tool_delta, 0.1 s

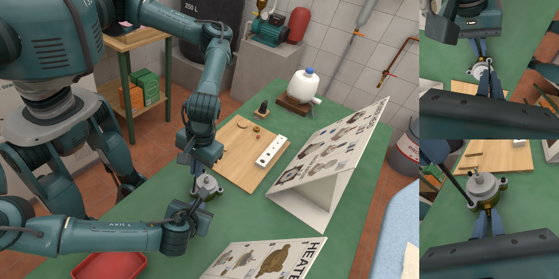R 43 634 398, 27 60 75, 94 0 -34, 11. L 27 520 430, 1 100 2, -81 0 59, 4. Base. Camera 652, 8 68 73, 99 -12 0

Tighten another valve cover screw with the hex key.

R500500500500500500489 L500500504500500494496
